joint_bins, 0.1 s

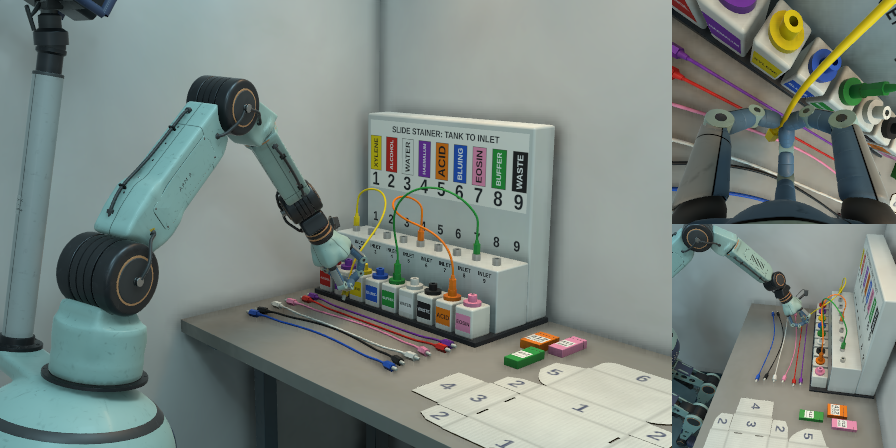R joints -19 32 93 126 -18 -31, 627 170 76, 57 -1 -82, 8 -99 7, 2, tips 0 -12 133, 7 3 131, -4 5 130. Torso joints 150. Base. Camera -595 -1218 610, 63 75 -21, 76 -65 0

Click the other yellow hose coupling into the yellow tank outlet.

126 125 130 112 126 144 0 128 128 128 128 128 128 128 128 128 128 128 128 128
